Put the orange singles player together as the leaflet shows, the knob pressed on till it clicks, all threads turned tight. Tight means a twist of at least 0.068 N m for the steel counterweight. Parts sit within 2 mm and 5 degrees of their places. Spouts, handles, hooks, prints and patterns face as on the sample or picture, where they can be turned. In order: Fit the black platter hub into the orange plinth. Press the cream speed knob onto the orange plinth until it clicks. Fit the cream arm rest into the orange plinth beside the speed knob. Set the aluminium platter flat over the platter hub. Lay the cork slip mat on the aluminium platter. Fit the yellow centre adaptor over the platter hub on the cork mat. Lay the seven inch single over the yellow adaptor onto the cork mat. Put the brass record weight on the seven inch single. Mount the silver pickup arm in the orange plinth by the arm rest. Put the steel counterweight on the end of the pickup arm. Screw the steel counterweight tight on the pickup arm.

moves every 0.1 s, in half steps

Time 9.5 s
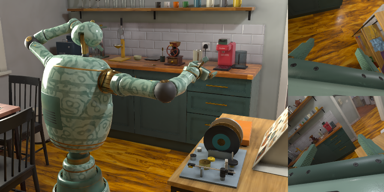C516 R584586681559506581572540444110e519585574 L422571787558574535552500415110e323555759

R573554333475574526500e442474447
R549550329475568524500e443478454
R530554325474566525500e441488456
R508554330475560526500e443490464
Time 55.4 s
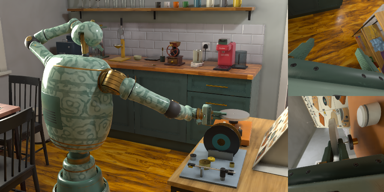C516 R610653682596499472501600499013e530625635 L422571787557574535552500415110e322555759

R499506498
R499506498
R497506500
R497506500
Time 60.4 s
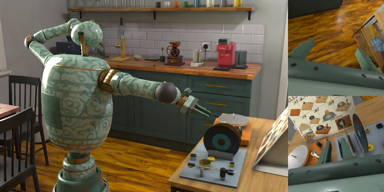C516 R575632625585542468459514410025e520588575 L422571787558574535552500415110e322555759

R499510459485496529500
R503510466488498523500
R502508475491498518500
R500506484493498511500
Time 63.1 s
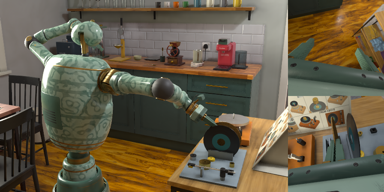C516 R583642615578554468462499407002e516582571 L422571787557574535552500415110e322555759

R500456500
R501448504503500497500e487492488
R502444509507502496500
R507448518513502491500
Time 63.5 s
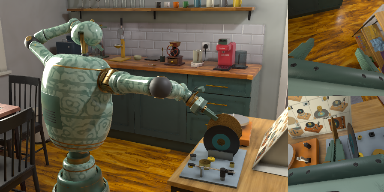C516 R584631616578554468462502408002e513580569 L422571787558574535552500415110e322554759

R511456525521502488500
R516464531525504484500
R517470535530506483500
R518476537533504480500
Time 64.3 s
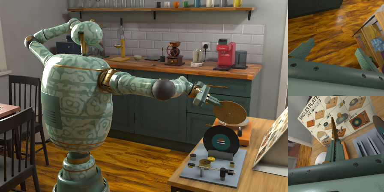C516 R591619631590541484463550422002e517584572 L422571787557574535552500415110e322555759

R519498544531506481500
R519502550533504480500
R520504554533504480500
R518508561531504481500
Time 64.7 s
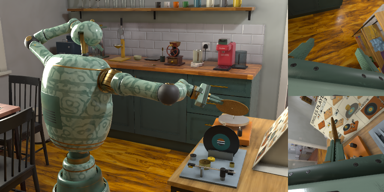C516 R596620642594531489469573439002e523591579 L422571787557574535552500415110e322555759

R519514568531504481500
R518522574531504481500
R518526577532504478500
R516534578533506480500
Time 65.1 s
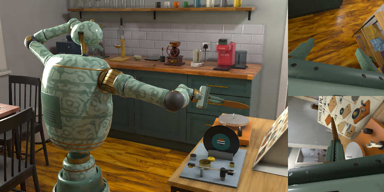C516 R600624658598519492479589460002e530603592 L422571787557574535552500415110e322554759

R516544578533506480500
R520554573531504481500
R521562568530504480500e505558580
R521564558527504482500
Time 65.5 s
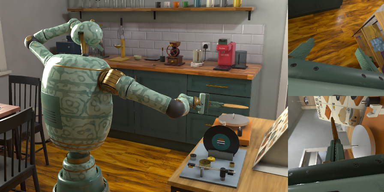C516 R604636674599507491492598484002e532617610 L422571787557574535552500415110e322555759

R519558544524502485500
R515544527518500490500
R509528513510500494500
R504514505
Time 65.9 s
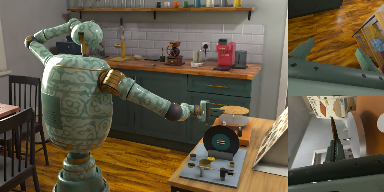C516 R608646682599499490501600498002e531625621 L422571787557574535552500415110e322555759

hold
hold
hold
R499500498
R499504498501502502500
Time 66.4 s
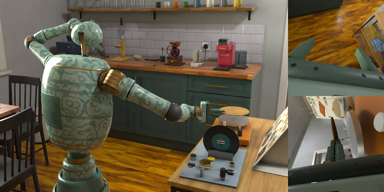C516 R608647682599499490501600498002e530625621 L422571787557574535552500415110e322555759

R500506497
R500508497501500502500
R500510497
R500510497
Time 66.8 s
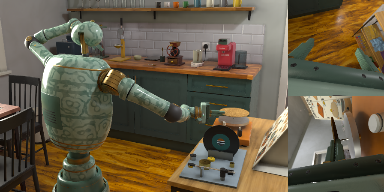C516 R608649681599501489499600499002e530626622 L422571787557574535552500415110e322555759

R499508498
R497508500
R499510498
R499512498
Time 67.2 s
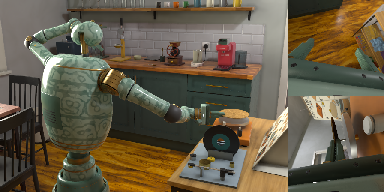C516 R607651681599500490499600499002e530627622 L422571787558574535552500415110e322555759

R500510500
R500510500
R499510498
R500508497501500502500
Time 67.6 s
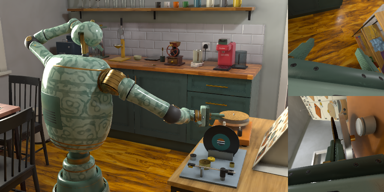C516 R607653681599501489499600499002e529628623 L422571787557574535552500415110e322555759

R502506499501500504500
R500504500498500507500
R500502500496502508500
R499500498499500508500
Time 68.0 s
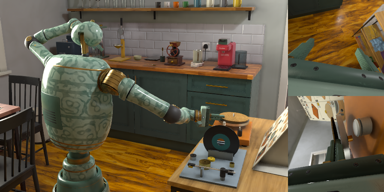C516 R608655681599505489495600498002e529627623 L422571787557574535552500415110e322555759

R499500498500500506500
hold
hold
hold
R502498499500500500510
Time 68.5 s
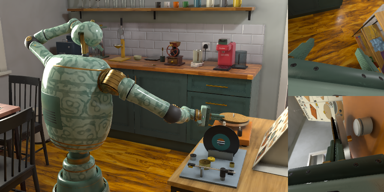C516 R607655681599508489492600498002e530627622 L422571787557574535552500415110e322555759

R502496499500500500507
hold
R500500500
R496498501
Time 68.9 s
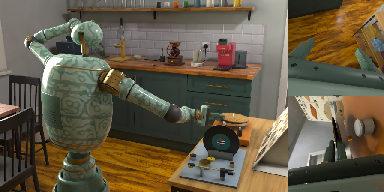C516 R608655681599508489492600498008e530627622 L422571787557574535552500415110e322555759

R493498501
R489498499
R484498500
R479498503
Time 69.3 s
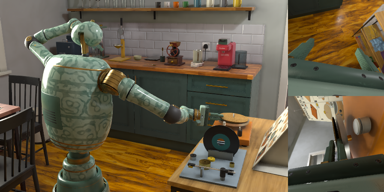C516 R605654681599508489492600498008e529627621 L422571787557574535552500415110e322555759

R476498502
R474498504e499500496
R474496504
R479492503
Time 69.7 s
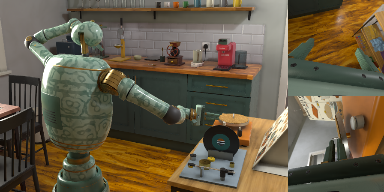C516 R600654682599508489492600498008e529628620 L422571787557574535552500415110e322555759

R480490501
R486488502
R490492501
hold
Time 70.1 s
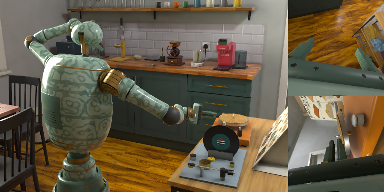C516 R596652683599508489492600498008e528628619 L422571787557574535552500415110e322555759

R499498498
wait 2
R500498500 L499498498
R500490500e492504499 L499490498e498488494
R500476500e479506497 L497478497e496468485
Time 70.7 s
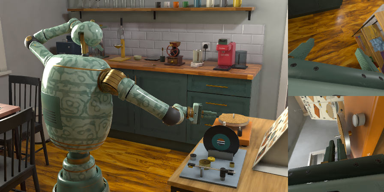C516 R596651683599508489492600498008e528629619 L422570787558574535552500415110e322554759

R499462498e472498498 L496464495e494450481
R497452497e472490501 L497452497502500499500e494440481
R497444500e472484501 L499446498e497434479
R498450501e476480502 L500452500e499440483
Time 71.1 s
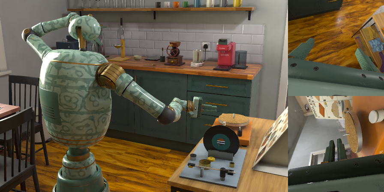C516 R596641682599508489492600498008e522627619 L421560787558573536552501415110e321541754

R500460500e480476504 L499458498e498448488
R500462500e480476504 L500460500e499450490
R500460500e480474504 L500460500e499448490
R500460500e481472506 L499460498e499448490
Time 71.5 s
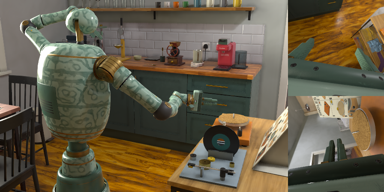C516 R596632683599508489492600498008e517622620 L421551787558573536552500415110e321529752

R499462498e481472506 L500462500e499450490
R498460501e481474506 L500460500e501450492
R500462500e481474506 L500462500e501452492
R500464500e480474507 L500464500e501452492
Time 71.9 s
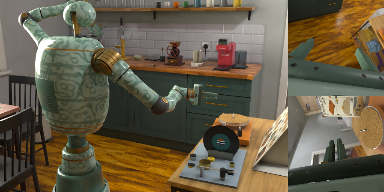C516 R596623683599508489492600498008e513615622 L422542787558573536552501415110e321518750

R500464500e478476508 L500462500e501450492
R498470501e475478511 L501468502498500501500e502450493
R498478501e473484512 L501478502e500458494
R499494498e478498508 Le499478496
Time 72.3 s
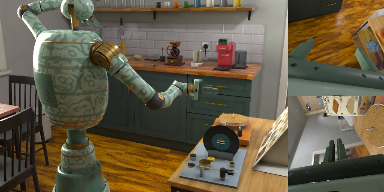C516 R596617683599508489492600498008e508611624 L422536787557574535552500415110e321508748

Re488506505 L500500500
hold
hold
hold
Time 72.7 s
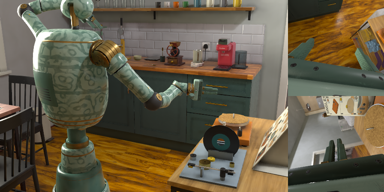C516 R596617683599508489492600498008e507612625 L422536787557574535552500415110e321507748

hold
B504497497
B510493493
B516489489
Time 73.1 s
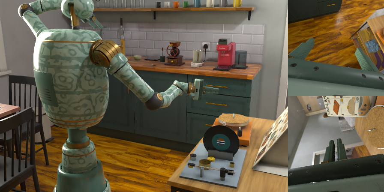C516 R598616681599508488492600498008e509612625 L425536787558574535551500414110e325507749

B520486485
B524483482
B526482480
B526481480
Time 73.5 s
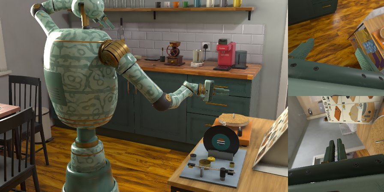C516 R612617673598508483492600498008e519611621 L444536788560574532547500412110e342507755

B524483482
B522485484
L496498498 B517488487
B511492491
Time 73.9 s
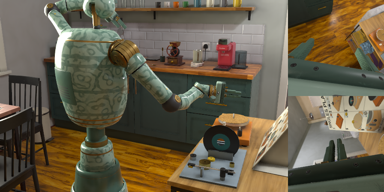C516 R625617664597508478491600499008e529611617 L463536788561574529542500409110e358507760

B505496496
hold
hold
hold
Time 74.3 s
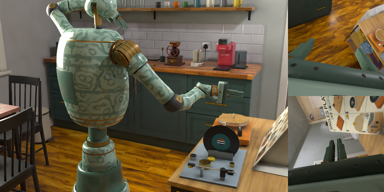C516 R626617663597508477492600499008e530611617 L465536787561574528542500409110e361507761

hold
hold
hold
hold
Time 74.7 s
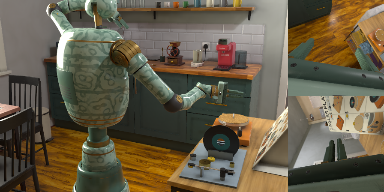C516 R626617663597508477492600499008e530611617 L465536787561574528542500409110e361507761

R492502496497498500537
R484506490493494501500
R469508482489488499500
R455514472483482499500
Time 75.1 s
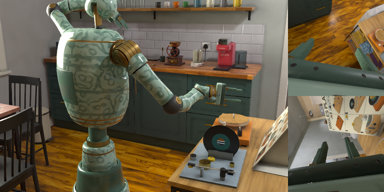C516 R622618661598507481492599494045e528613610 L465536788561574528542500409110e361507761

R443518467477478498500
R436522465475476498500
R434524462472476498500
R429526460472476498500e481462401
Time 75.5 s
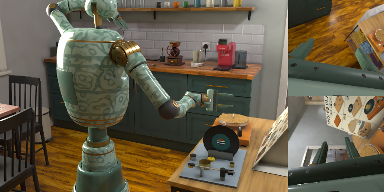C516 R609623653600504498496596474045e522611589 L465536787561574528542500409110e361507761

R429526460472474498500
R431526462472474498500
R431528462473476499500
R432526460475476498500
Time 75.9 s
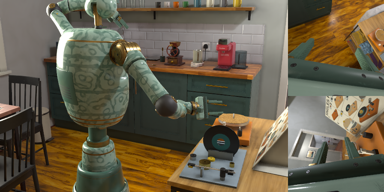C516 R593629644599504516503589454045e519599571 L465536787561574528542500409110e361507761

R429528460473474496500
R431528459472474498500
R434528459472476498500
R435528461473476499500
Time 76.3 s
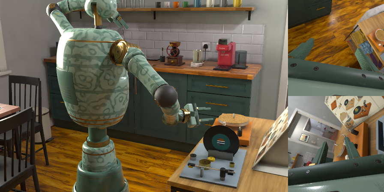C516 R578635635594508534515578439045e518586560 L465536787561574528542500409110e361507761

R439528460473474499500
R444528459473474496500
R448528457473474496500
R452526459475476498500
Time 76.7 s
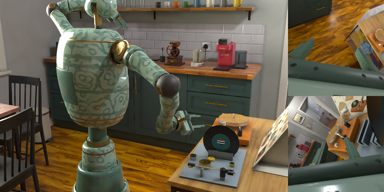C516 R565641626586515549529564429045e521574556 L465536787561574528542500409110e361507761

R459526461473476499500
R466524460472476498500
R476524460472476498500
R483524462473476499500
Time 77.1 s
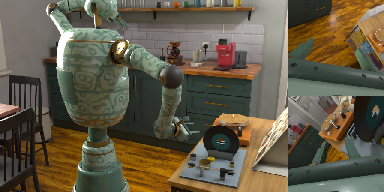C516 R557646617576526560544548424045e524565556 L465536787561574528542500409110e361507761

R492522462473476499500
R496522461473474499500
R504522465473474499500
R513522466473476496500
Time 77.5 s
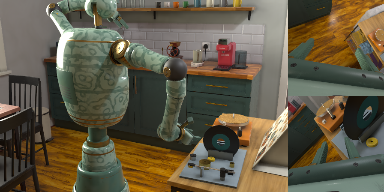C516 R556652609563538567559532426045e527559558 L465536787561574528542500409110e361507761

R518522466472476498500
R522520468473476499500
R528522468473476499500
R532524470473476499500
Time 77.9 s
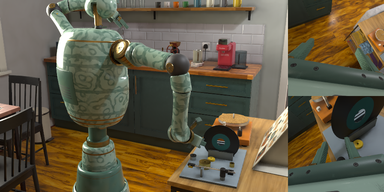C516 R561657602551552569573516434045e530555560 L465536787561574528542500409110e361507761

R539524472473476499500
R540522473475476498500
R537522476476478499500
R533520480479482500500
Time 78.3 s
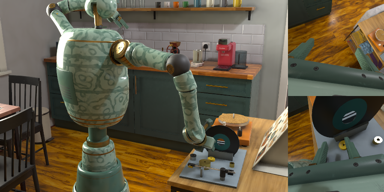C516 R569662596539564566584504446045e530556560 L465536787561574528542500409110e361507761

R525514486485488497500
R516508491490492498500
hold
hold
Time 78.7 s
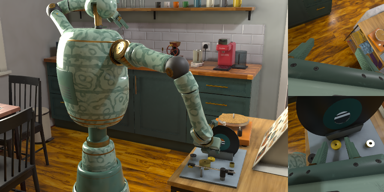C516 R573664594535569563588499452045e529558559 L465536787561574528542500409110e361507761

hold
hold
hold
hold
R500500500
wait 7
R500508506
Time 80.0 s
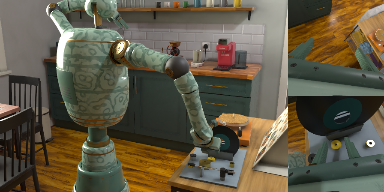C516 R573665594535569563588499452045e529558559 L465536787561574528542500409110e361507761

R499516508
R500524513
R500532516
R502532512
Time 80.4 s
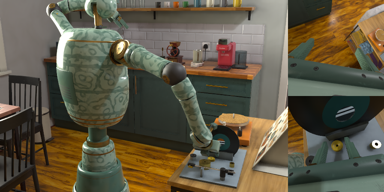C516 R573670597535569563588499452045e526565557 L465536787561574528542500409110e361507761

R502526506
R501520504
R500512503
R500506500
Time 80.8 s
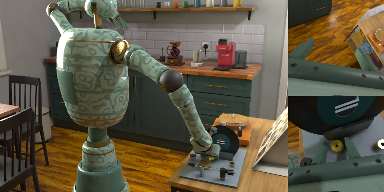C516 R574675598535569563588499452045e523571557 L465536787561574528542500409110e361507761

hold
hold
R500498500500500500460
R500498500500500500460
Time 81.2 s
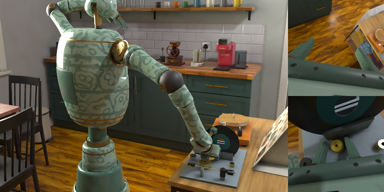C516 R574675598535569563588499452036e523571557 L465536787561574528542500409110e361507761

R500500500500500500464
hold
hold
hold
R499494498
